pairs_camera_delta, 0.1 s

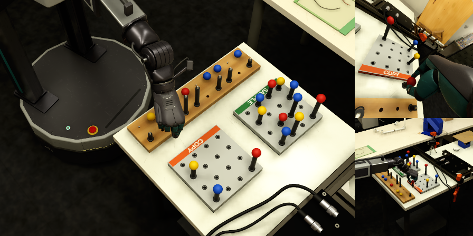R -5 28 1313, 1 53 85, 29 81 -51, 5, tips 15 29 122, 16 64 123, 7 33 70, -8 29 64, -17 31 56. Base. Camera 1239, -1 -53 -85

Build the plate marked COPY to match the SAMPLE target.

position x=+36 y=+30 z=-18 rotation rx=-0.1 ry=-0.5 rz=-0.9 grip=-5 thumb thumb_x=+1 thumb_y=+10 thumb_z=-3 index index_x=+1 index_y=-10 index_z=-2 middle middle_x=+0 middle_y=+0 middle_z=+0 ring ring_x=-1 ring_y=+0 ring_z=-2 little little_x=+0 little_y=+0 little_z=+0 | base forward=+0 left=+0 turn_left=+0.0
